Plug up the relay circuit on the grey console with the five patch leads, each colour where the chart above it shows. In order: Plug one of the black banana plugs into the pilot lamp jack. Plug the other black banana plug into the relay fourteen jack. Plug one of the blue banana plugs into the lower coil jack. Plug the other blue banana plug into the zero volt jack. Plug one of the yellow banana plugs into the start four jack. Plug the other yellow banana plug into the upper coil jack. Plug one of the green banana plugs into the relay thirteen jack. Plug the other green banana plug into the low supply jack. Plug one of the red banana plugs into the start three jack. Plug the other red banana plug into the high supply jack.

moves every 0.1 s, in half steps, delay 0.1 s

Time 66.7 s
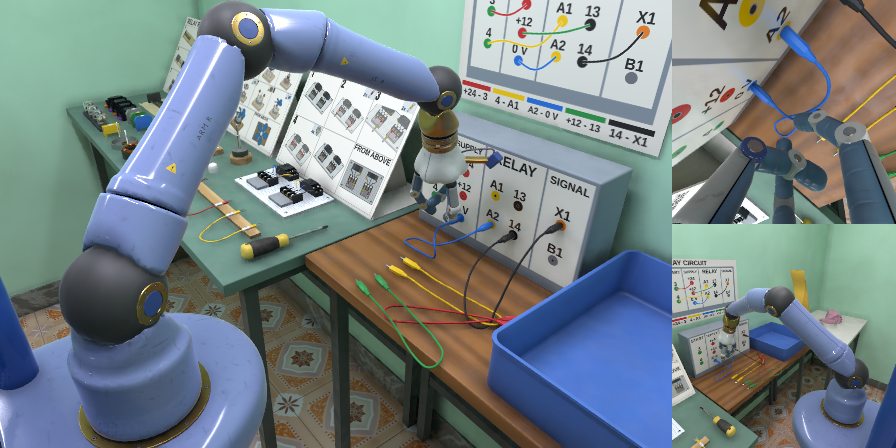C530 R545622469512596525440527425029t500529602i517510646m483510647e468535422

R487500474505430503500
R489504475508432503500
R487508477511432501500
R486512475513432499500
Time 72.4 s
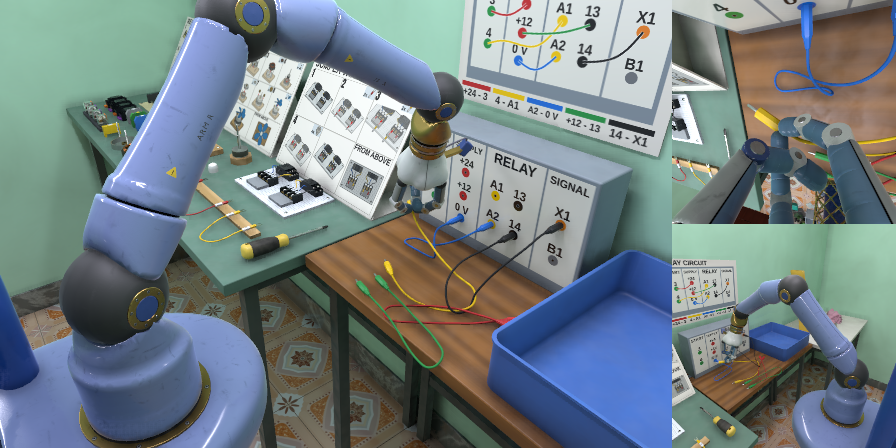C530 R532620469499594533485533407013t500529602i507499642m492499642e466528414

R495488537494576500500
R496494538499576499500
R496500541502576496500
R499512547503570492500
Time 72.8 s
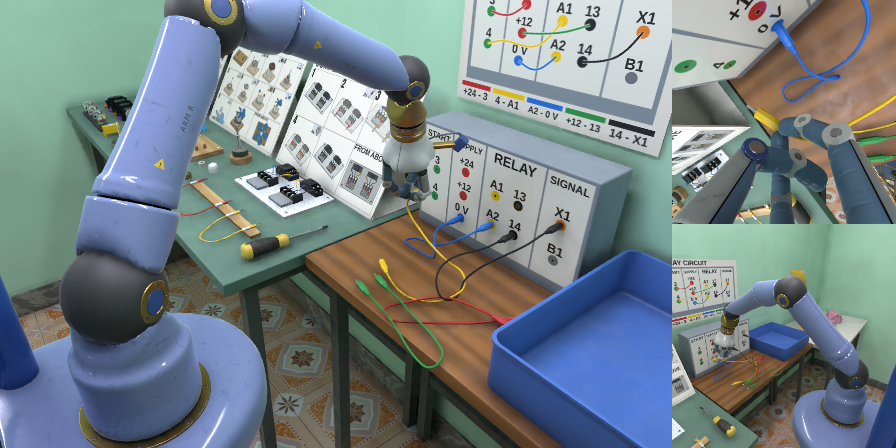C530 R531618477516595528438532428013t500529602i507499642m493499642e456529421

R504526550505560490500e448544562
R510538547502538487500e456560568
R515546541499518487500e469564562
R515540526499506490500e486550542
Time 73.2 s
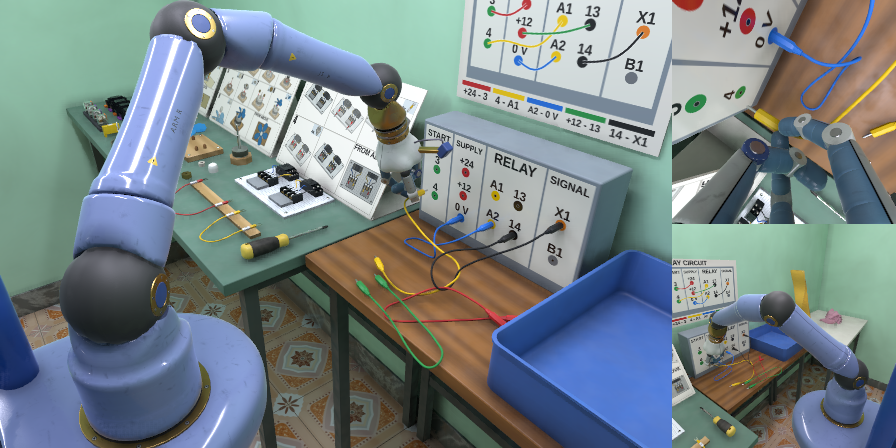C530 R534625487531592522422538450013t500529602i507499642m493499642e448541435

R512526513499500493500
R504512504
R501504501
hold
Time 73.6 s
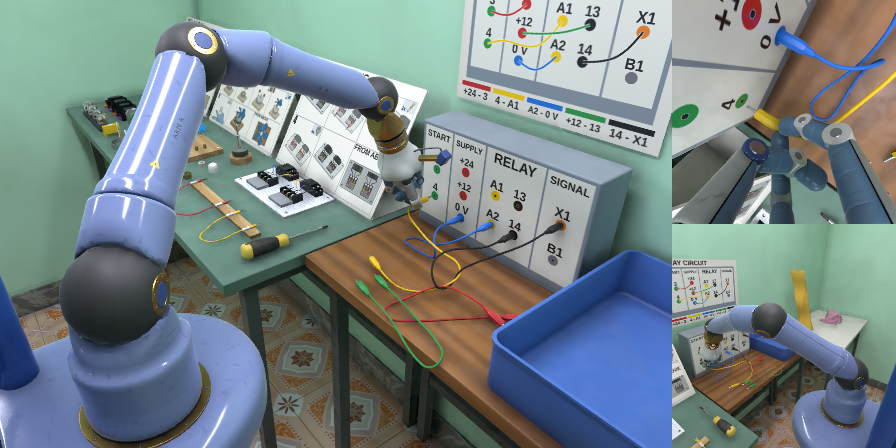C530 R535628489534592522423540450013t500529602i507499642m493499642e447545437

hold
hold
R501498501498502504500
R504496502494502508500
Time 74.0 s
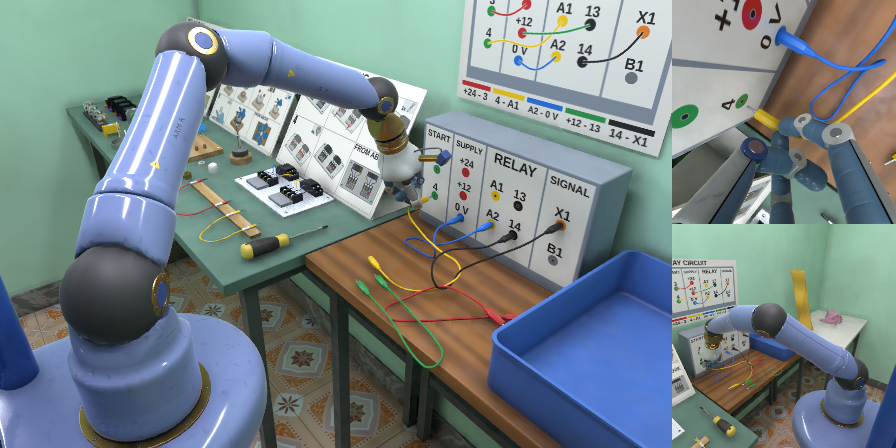C530 R536628489533592521423539450013t500529602i507499642m493499642e448545438

R505496503494500508500
R505496503497500505500
R505498503498500504500
R507500505
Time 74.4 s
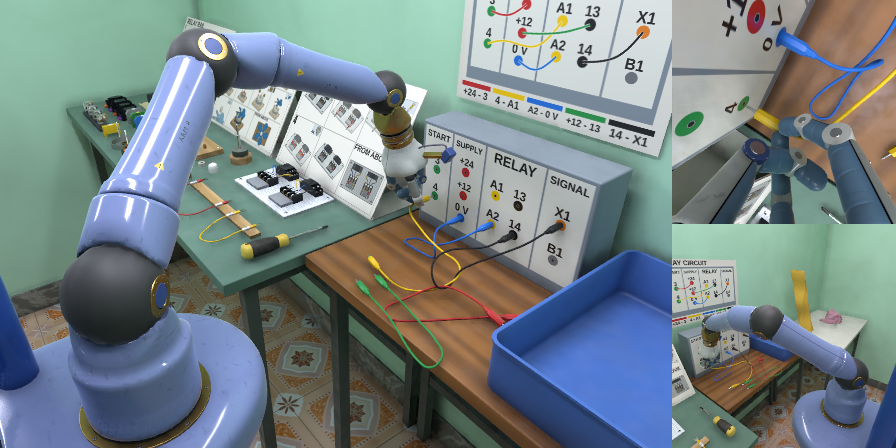C530 R537628489529594518421534449013t500529602i507499642m493500642e451547438

R507500505
R505498503
R505496503
hold
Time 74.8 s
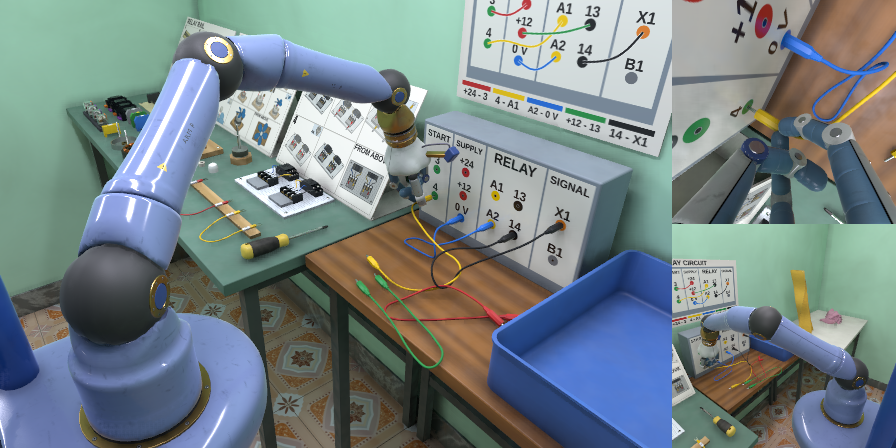C530 R538628490528594518421533449013t500529602i507499642m493500642e453548439

hold
R501500501
hold
hold
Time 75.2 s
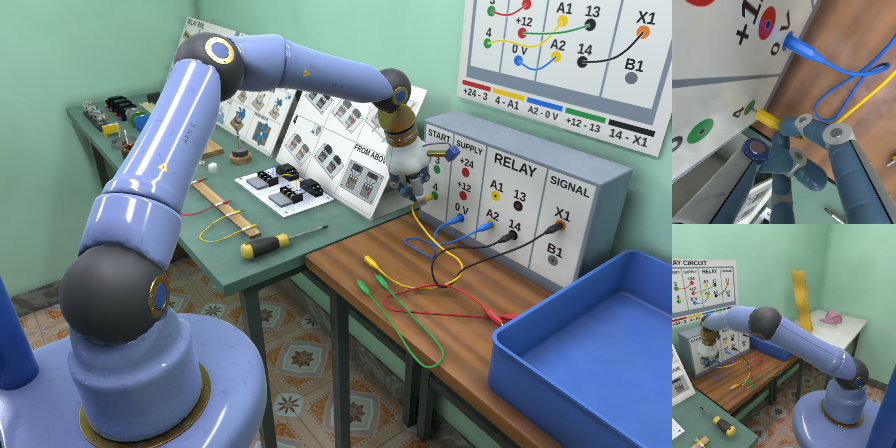C530 R538628490528594518421534449013t500529602i507499642m493500642e453548439

hold
hold
hold
hold
